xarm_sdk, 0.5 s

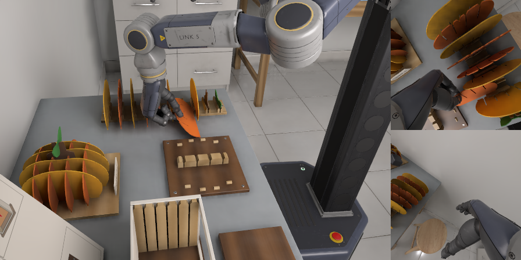R 501 -138 252, 0 0 -100, 100 0 0, 96, tips 15 -12 123, 21 106 124, 4 106 125, -13 107 122, -28 104 102. L 505 185 52, -70 -13 -70, -69 -13 72, 0, tips 15 -39 124, 17 -52 126, 6 -44 72, -10 -40 64, -21 -39 58. Base. Camera 530 898 539, -8 -80 -60, -100 8 3
right.set_servo_cartesian([500.8, -137.6, 251.7, -179.9, 0.1, 90.0])
right.set_gripper_position(850)
right.move_thumb(14.9, -12.1, 123.1)
right.move_index(21.1, 105.6, 124.2)
right.move_middle(4.0, 106.3, 125.3)
right.move_ring(-12.5, 106.7, 121.6)
right.move_little(-28.1, 104.4, 102.2)
left.set_servo_cartesian([505.4, 184.8, 51.7, 134.3, 0.4, -79.4])
left.set_gripper_position(0)
left.move_thumb(15.1, -39.0, 124.3)
left.move_index(16.7, -51.8, 125.5)
left.move_middle(6.2, -43.8, 72.4)
left.move_ring(-9.8, -40.0, 64.1)
left.move_little(-21.3, -39.2, 57.7)
base.move(0.0, 0.0, 0.0)

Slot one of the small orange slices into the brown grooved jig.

right.set_servo_cartesian([500.6, -137.5, 251.8, -179.9, 0.0, 90.0])
left.set_servo_cartesian([504.8, 185.6, 89.5, 134.3, 0.4, -79.4])
left.move_thumb(16.1, -46.7, 122.3)
left.move_index(17.6, -45.5, 123.2)
left.move_middle(6.2, -43.8, 67.3)
left.move_ring(-9.7, -39.9, 59.1)
left.move_little(-20.6, -39.2, 54.8)
